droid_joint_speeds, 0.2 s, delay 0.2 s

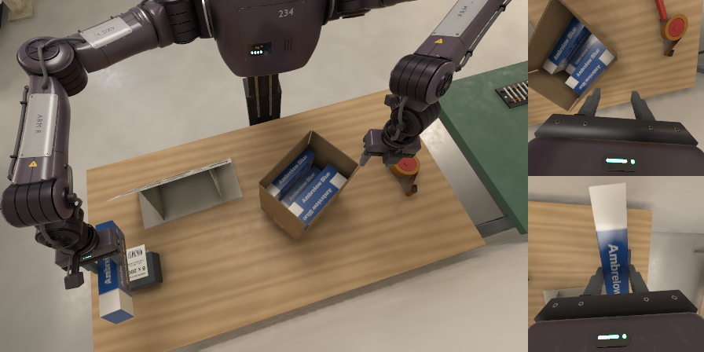R joints 109 57 -115 64 -73 5 -96, 606 -501 387, 25 -12 -96, 21 -96 17, 43. L joints 130 43 -124 108 -76 25 -45, 470 219 429, 1 0 -100, 24 97 0, 56. Torso joints 919. Base. Camera 722 -107 1069, -38 4 -92, 17 99 -3

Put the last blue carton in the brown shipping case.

[0.21, -0.50, -0.25, 0.33, -0.02, 0.27, 1.33, 0.73, -0.01, 0.00, 0.00, 0.01, 0.01, -0.01, 0.01, 0.49, 0.006, 0.000, 0.000, 0.00]
